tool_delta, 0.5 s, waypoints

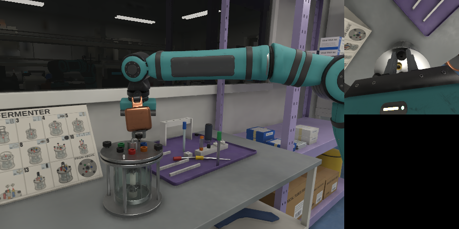R -108 213 762, -2 98 17, 100 0 10, 24. Base. Camera 1212, 0 19 98, 100 -2 0

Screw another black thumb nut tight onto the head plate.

R500500501500500500510 B500499500
